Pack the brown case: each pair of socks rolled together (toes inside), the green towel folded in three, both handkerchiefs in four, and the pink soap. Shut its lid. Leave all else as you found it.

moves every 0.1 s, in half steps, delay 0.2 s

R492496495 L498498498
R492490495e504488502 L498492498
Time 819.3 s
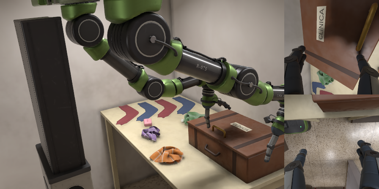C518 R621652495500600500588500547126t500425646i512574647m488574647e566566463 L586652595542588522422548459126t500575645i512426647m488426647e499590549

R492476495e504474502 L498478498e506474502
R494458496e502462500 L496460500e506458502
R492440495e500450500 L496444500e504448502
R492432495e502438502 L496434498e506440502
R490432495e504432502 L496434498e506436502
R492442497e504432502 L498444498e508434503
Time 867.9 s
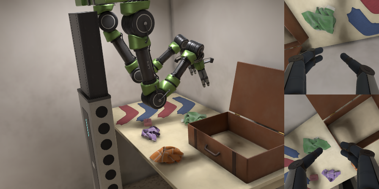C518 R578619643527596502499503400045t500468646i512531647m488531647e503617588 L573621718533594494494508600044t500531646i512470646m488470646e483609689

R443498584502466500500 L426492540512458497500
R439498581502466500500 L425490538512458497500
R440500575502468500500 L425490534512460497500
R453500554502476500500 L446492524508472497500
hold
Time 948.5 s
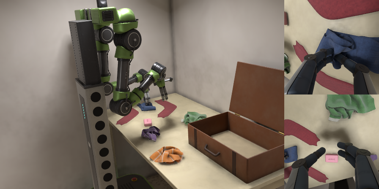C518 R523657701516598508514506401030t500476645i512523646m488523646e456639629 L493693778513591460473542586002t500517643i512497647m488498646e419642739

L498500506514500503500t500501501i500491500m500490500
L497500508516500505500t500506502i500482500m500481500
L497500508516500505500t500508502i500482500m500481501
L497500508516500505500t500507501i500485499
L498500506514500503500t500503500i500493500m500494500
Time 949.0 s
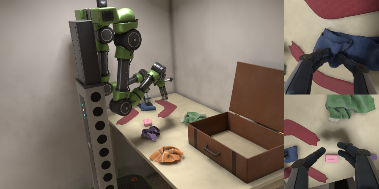C518 R523657701516598508514506401030t500476645i512523646m488523646e456639629 L493694780510594468472534590022t500521645i512483647m488482646e418642739

L498500506512500503500i500498500m500499500
L498500504510500503500
L496498504510500503500
L496488504512500501500
L496476504514500497500
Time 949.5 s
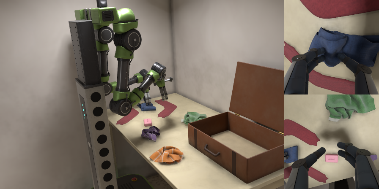C518 R523657701516598508514506401030t500476645i512523646m488523646e456639629 L492694781508596475471526592030t500524645i512476646m488477647e417642739

L496468504514500495500
L498464500514500495500
L503462484516496497500
L509460465520494498500
L512460449522492500500
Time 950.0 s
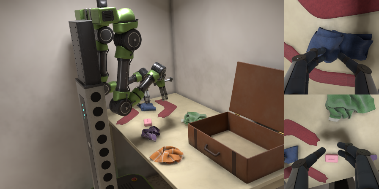C518 R523657701516598508514506401030t500476645i512523646m488523646e456639629 L492688782510598486471517594030t500524645i512476646m488477647e414641738

L515462441522490500500
L517462439520490502500
L515464443518490501500
L511472459514494501500
hold
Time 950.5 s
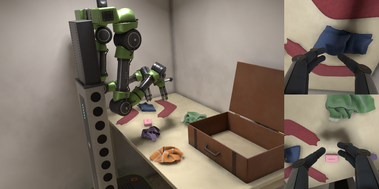C518 R522657701516598508514506401030t500476645i512523646m488523646e456639629 L495681772510600500465503594030t500524645i512476646m488477647e412641742

hold
hold
hold
hold
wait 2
L496508506498502502500t500505500i500496500m500495500
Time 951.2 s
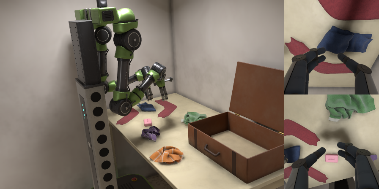C518 R523657701516598508514506401030t500476645i512523646m488523646e456639629 L496679769509599505464499593030t500524645i512476646m488477647e413641744

L493516513498502504500t500513500i500487500m500487500
L491522517498504506500t500520500i500480500m500479500
L490522519498504506500t500519500i500481500m500481500
L490524519498506506500
L490524519498506506500
L490524521498504506500
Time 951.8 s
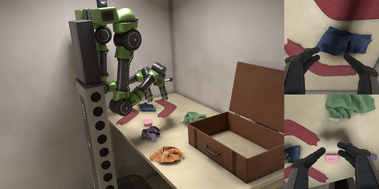C518 R523657701516598508514506401030t500476645i512523646m488523646e456639629 L495682771506600503465499594071t500545646i512457647m488457647e413641743

L488524521498504506500
L488524521497504508500
L491524517498506506500
L493528513498504504500
L496532506
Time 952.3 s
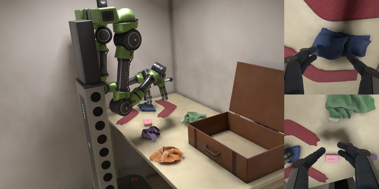C518 R523657701516598508514506401030t500476645i512523646m488523646e456639629 L493687775502600501468500595077t500548645i512453646m488454647e413641742

L498534502
L498536500
L498536500
L498536500
L498526500
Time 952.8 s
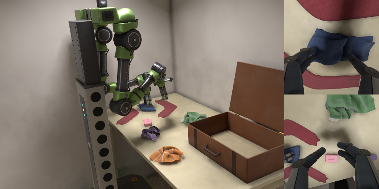C518 R523657701516598508514506401030t500476645i512523646m488523646e456639629 L492694777500600500470500595077t500548645i512453646m488454647e413641742

hold
Lm500499500
hold
hold
hold
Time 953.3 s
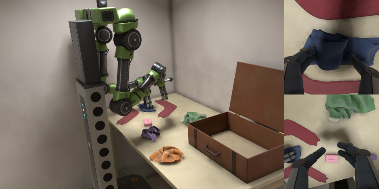C518 R523657701516598508514506401030t500476645i512523646m488523646e456639629 L492698777500600500470501595078t500548645i512453646m488453647e413641742

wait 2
Lt500496500i500505500m500504499
Lt500488500i500512500m500512500
Lt500488500i500512500m500512500
Lt500488500i500512500m500512500
Lt500488500i500512500m500512500
Lt500488500i500512500m500512500
Lt500488500i500512500m500512500
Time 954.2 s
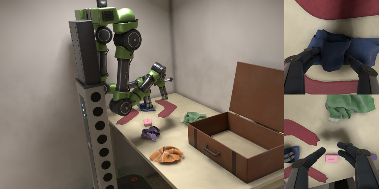C518 R523657701516598508514506401030t500476645i512523646m488523646e456639629 L492698777500600500470500595052t500534646i512465646m488466647e413641742

Lt500488500i500512500m500512500
Lt500488500i500512500m500512500
Lt500494500i500511500m500511500
Lt500494500i500506500m500506500
Lt500498499m500503499
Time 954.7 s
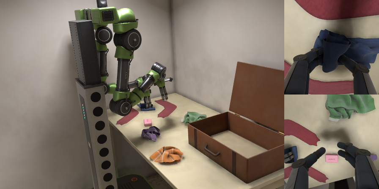C518 R523657701516598508514506401030t500476645i512523646m488523646e456639629 L492698777500600500470500595022t500519646i512480647m488480647e413641742

Lt500493498i500504498m500505498
Lt500490496i500507497m500508497
hold
hold
hold
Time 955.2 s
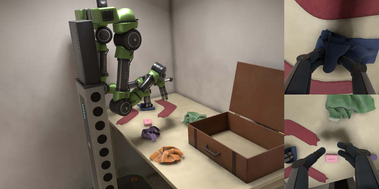C518 R523657701516598508514506401030t500476645i512523646m488523646e456639629 L492698777500600500470500595013t500515645i512484646m488485647e413641742

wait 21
L500492494
L503484490
L503476486
L503474484
L508480477
L509488467
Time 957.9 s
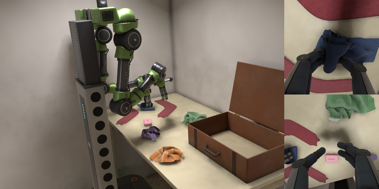C518 R523657701516598508514506401030t500476645i512523646m488523646e456639629 L492695775500600500470500595012t500514645i512485646m488486646e413641742

L511496459
L512498457
L514500455
L512500455
L512500455
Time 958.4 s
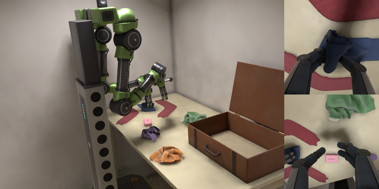C518 R523657701516598508514506401030t500476645i512523646m488523646e456639629 L495694768500600500470500595011t500514645i512485646m488486646e414641744

L512500457
L512498457
L511498459
L509498469
hold
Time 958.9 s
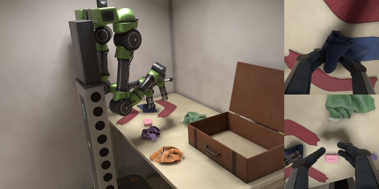C518 R523657701516598508514506401030t500476645i512523646m488523646e456639629 L498694759500600500470500595011t500514645i512485646m488486646e417642745

hold
hold
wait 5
L500500494492500499500
L501500488486500497500
L503502484480500494500
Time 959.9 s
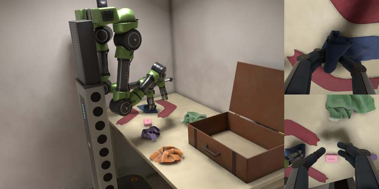C518 R523657701515598508514506401030t500476645i512523646m488523646e456639629 L498694757500600500470500595011t500514645i512485646m488486646e418642746

L503502484477500492500
L501508492473500490500
L498512500471500490500
L498512504477500492500
hold
